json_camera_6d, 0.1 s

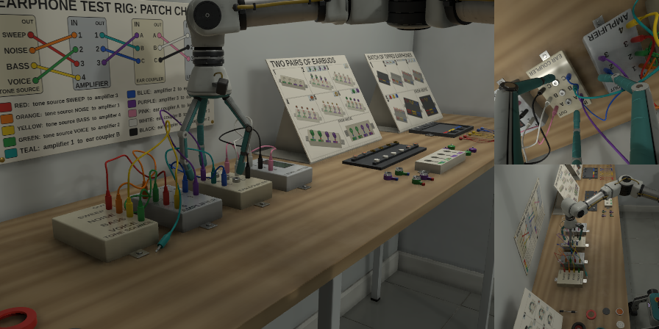R -71 8 995, 1 97 25, -99 -3 15, 99, tips 0 -56 199, 49 28 200, -48 28 199. Base. Camera 318, 0 -97 -25
{"arm": {"position": [-0.071, 0.008, 0.995], "rotation": [-0.156, 0.245, -0.957, -0.988, -0.030, 0.153], "gripper": 0.099, "thumb": [0.000, -0.056, 0.199], "index": [0.049, 0.028, 0.200], "middle": [-0.048, 0.028, 0.199]}, "base": [0.000, 0.000, 0.000]}

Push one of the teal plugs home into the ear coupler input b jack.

{"arm": {"position": [-0.072, 0.003, 0.994], "rotation": [-0.157, 0.244, -0.957, -0.987, -0.029, 0.155], "gripper": 0.099, "thumb": [0.000, -0.057, 0.199], "index": [0.049, 0.028, 0.200], "middle": [-0.049, 0.028, 0.199]}, "base": [0.000, 0.000, -0.001]}
